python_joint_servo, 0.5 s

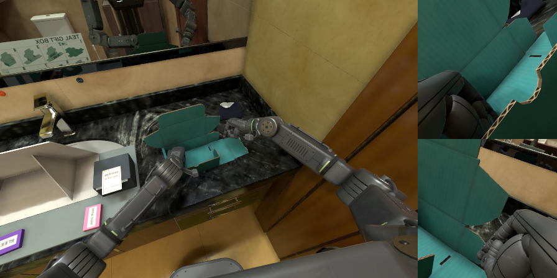R joints 32 42 -44 85 79 -35 -6, 576 -161 79, 5 47 -88, 89 37 25, 0, tips 17 37 67, 15 39 104, 5 36 63, -9 34 56, -18 32 50. L joints 20 15 -48 93 -9 -55 50, 530 19 13, 23 -11 -97, -96 13 -25, 0, tips 18 -37 68, 15 -39 104, 5 -37 63, -8 -34 56, -19 -33 50. Torso joints 794. Base. Head -10 51. Camera 124 -15 639, 62 -11 -78, -17 -98 0
right.servo_j([0.563, 0.729, -0.759, 1.482, 1.378, -0.613, -0.101])
right.gripper.move(0.000)
right.move_thumb(0.017, 0.037, 0.067)
right.move_index(0.015, 0.039, 0.104)
right.move_middle(0.005, 0.036, 0.063)
right.move_ring(-0.009, 0.034, 0.056)
right.move_little(-0.018, 0.032, 0.050)
left.servo_j([0.347, 0.264, -0.837, 1.625, -0.153, -0.956, 0.872])
left.gripper.move(0.000)
left.move_thumb(0.018, -0.037, 0.068)
left.move_index(0.015, -0.039, 0.104)
left.move_middle(0.005, -0.037, 0.063)
left.move_ring(-0.008, -0.034, 0.056)
left.move_little(-0.019, -0.033, 0.050)
torso.move(0.794)
base.move(0.000, 0.000, 0.000)
head.move(-0.175, 0.891)

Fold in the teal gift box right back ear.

right.servo_j([0.746, 0.488, -0.766, 1.015, 1.568, -0.726, -0.385])
right.move_index(0.015, 0.040, 0.104)
left.servo_j([0.344, 0.258, -0.842, 1.595, -0.154, -0.946, 0.874])
left.move_index(0.015, -0.038, 0.103)
left.move_middle(0.005, -0.036, 0.063)
left.move_little(-0.019, -0.033, 0.051)
torso.move(0.793)
